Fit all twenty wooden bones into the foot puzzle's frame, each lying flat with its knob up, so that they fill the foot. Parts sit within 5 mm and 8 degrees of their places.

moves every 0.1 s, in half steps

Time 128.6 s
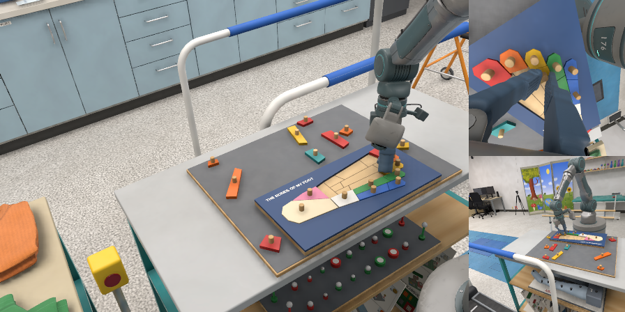C536 R574669455493597477476476406012e592542401

R498488494
R498476494
R497464499
R491460510500496500500
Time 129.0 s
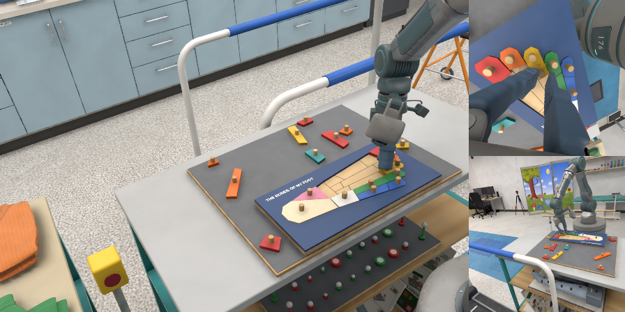C536 R573665454493597477476476406017e592541399

R479464520500492500500
R460478539500486500500
R443490553500480500500
R428498568500472500500
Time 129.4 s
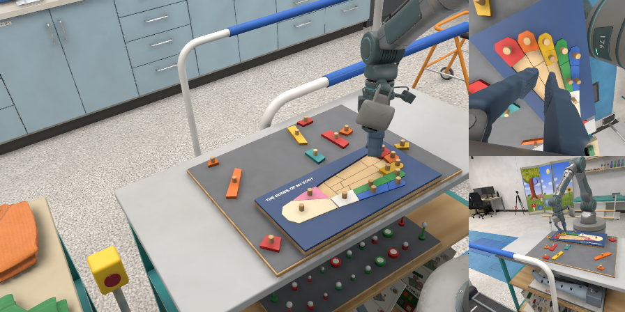C536 R566660461495597477484476404017e589543402

R420500577500468500500
R416498583502468500500
R414498584502468502500
R414498584502468502500
